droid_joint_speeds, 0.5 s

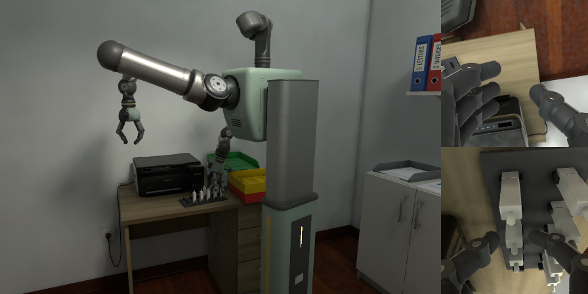R joints 82 22 -124 99 -34 -10 -10, 461 -12 62, 6 34 -94, -99 16 0, 27, tips 0 -23 145, 23 101 131, 0 22 146, -23 103 129. L joints 146 66 -141 112 -84 19 8, 443 424 375, -1 0 -100, 50 87 -1, 29, tips 0 25 145, 23 -22 147, 0 -22 147, -23 -23 147. Torso joints 816. Base. Camera -792 818 582, 80 -57 -19, -58 -81 -1

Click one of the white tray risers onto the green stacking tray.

[0.00, 0.00, 0.00, -0.01, 0.00, 0.01, 0.00, 0.80, 0.000, 0.004, 0.000, 0.000, 0.000, 0.000, 0.000, -0.002, 0.000, 0.000, 0.000, 0.000, 0.00, 0.00, 0.00, 0.00, 0.00, 0.00, 0.00, 0.77, 0.000, 0.000, 0.000, 0.000, 0.000, 0.000, 0.000, 0.000, 0.000, 0.000, 0.000, 0.000, 0.000, 0.000, 0.000, 0.000]
